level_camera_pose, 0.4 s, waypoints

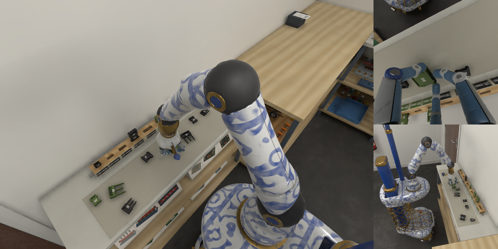R -93 735 463, -9 99 7, -99 -10 12, 31, tips 0 -31 146, 2 1 143, -32 20 147. Base. Camera 793, -2 77 64, 100 2 0
R477684366491599507401490512031t500500500i500500500m500500500 B500500500

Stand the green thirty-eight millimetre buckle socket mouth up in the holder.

R487673385457590502430465562017t500507498i500501500m507492498
